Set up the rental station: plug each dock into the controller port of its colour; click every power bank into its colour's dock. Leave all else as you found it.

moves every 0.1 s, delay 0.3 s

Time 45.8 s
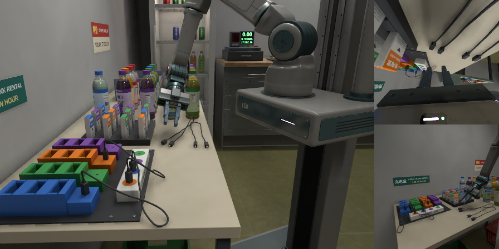C517 R489573481490562422598520504025e525454532

R504511506499515491500
R503511505499514491500
R502509504500511493500
hold
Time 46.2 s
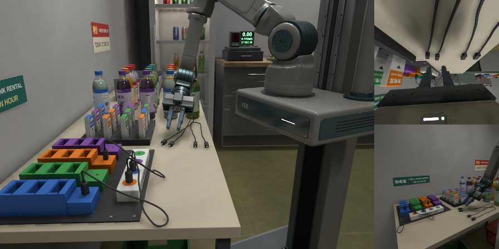C517 R491578483481563425598506480025e528457536

hold
hold
R497505489
R495511478500500500497
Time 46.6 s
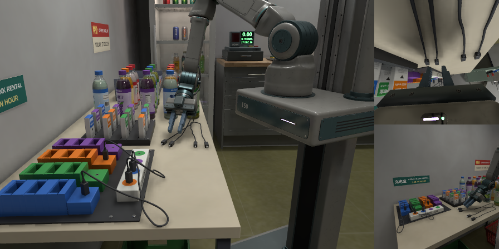C517 R492580484478564427596500471025e528458538

R495517478
R497518486
R498511493
hold
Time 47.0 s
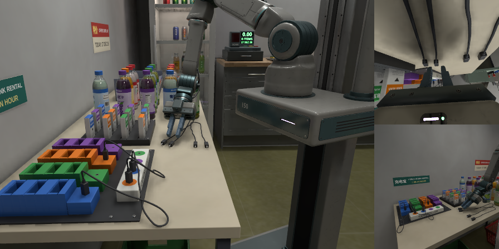C517 R490585478478564427596500471022e525464539

R500500500
R501500501500500500478
hold
hold
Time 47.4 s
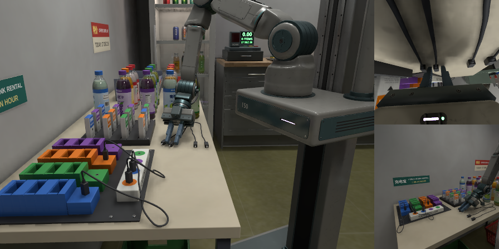C517 R489588476478564427596500471022e524467539

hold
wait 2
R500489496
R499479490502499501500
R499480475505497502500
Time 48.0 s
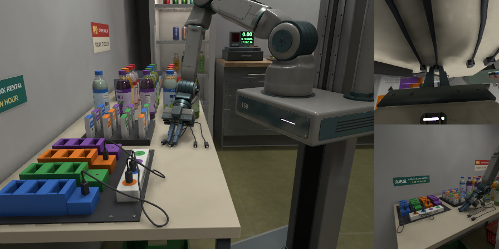C517 R490588476478564427596500471012e524467540

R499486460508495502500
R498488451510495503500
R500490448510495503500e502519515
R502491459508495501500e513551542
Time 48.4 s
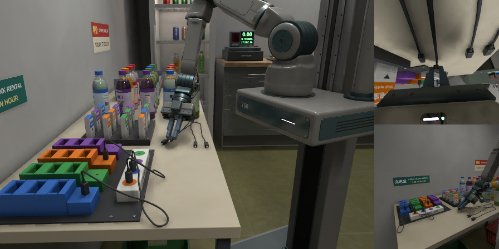C517 R489581468478568430596503474012e523459534

R501491471505496501500e511554538
R495492478505498503500e498535514
R496493474506498502500
R497489469507496502500
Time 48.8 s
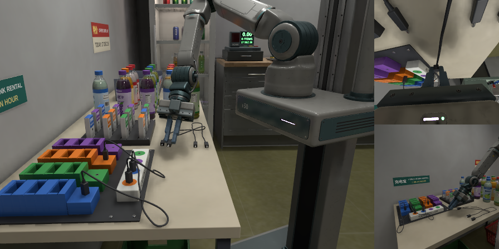C517 R489576449482576438598509482012e526474545

R497483466509495503500
R497483473513493504500e476472460
R497486484516492505500e483466459
R496486493516491505500e490463461
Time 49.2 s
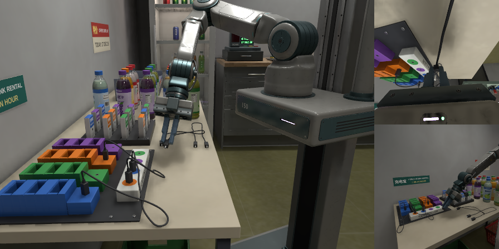C517 R488572437482581445598514488012e517475537

R496485496516491504500e495464463
R495484497517491504500e497469465
R494484498517491504500
R491485498517491504500
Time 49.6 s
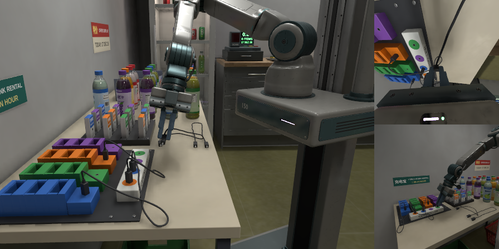C517 R486565431482591462598521505012e512459520

R489488498517491504500
R485491498516491505500
R483494497516491505500
R484498498517491505500
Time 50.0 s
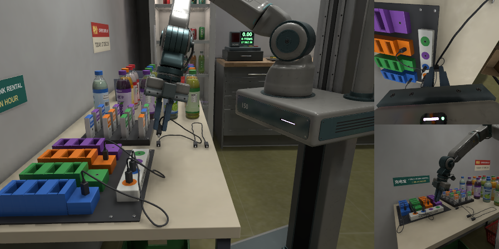C517 R483559430480597484594523524012e511450506

R485503498517491505500e488504469
R488508499517491505500
R491511501516491504500
R493513501516491505500
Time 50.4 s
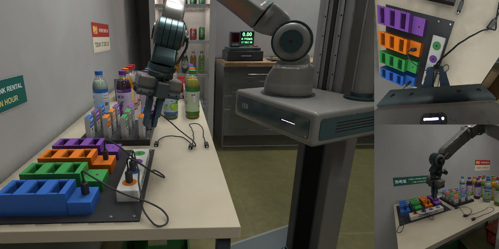C517 R476557429474596505588522542012e507449493

R495515502517491505500
R497517502517491505500
R498517502516491504500
R498517502516491504500e490519470
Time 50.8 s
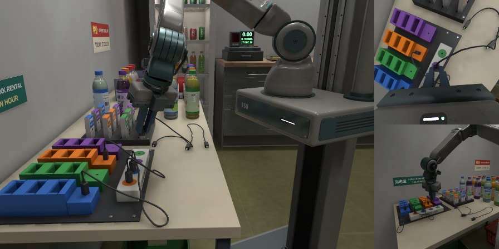C517 R472563429466591524580515558012e502453479

R497516500515492504500e491520471
R495511493510495503500e494517475
R493505487505497502500
R494502490
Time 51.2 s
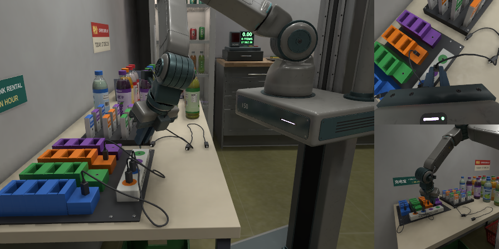C517 R471570430456580540571503571012e498461465

hold
hold
hold
R500506500
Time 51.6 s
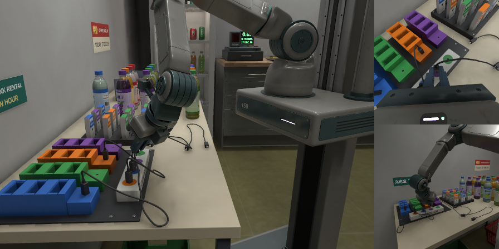C517 R468573426453576544568500574012e497464460

R500513500
R500515499
R500513500
R500513500
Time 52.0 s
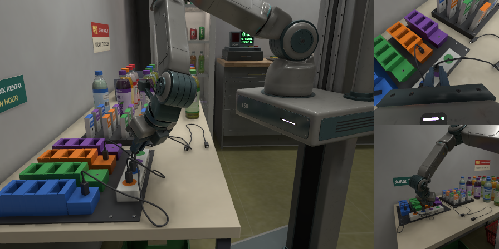C517 R468575426453576544568500574012e497466459

R500515500
R500512500
hold
R500505500
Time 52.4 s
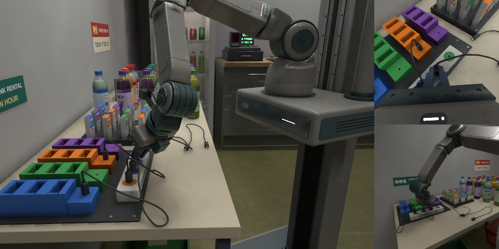C517 R469579426452575545568500573012e496469457

R500500500
R500499500
hold
hold
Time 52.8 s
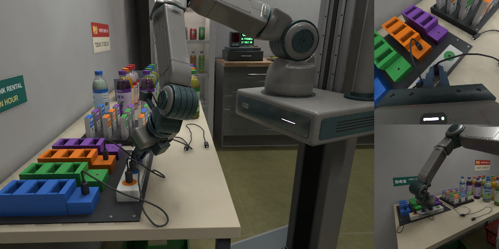C517 R469579426452575545568500573012e496468457

R500499500500500499513
Re499502503
R500499500500500500500
hold
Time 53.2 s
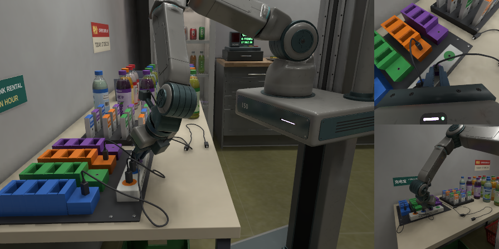C517 R468579426453576544568500574013e496468458

R503494498
R508484494
R513479497498499498500
R517481506496497493500
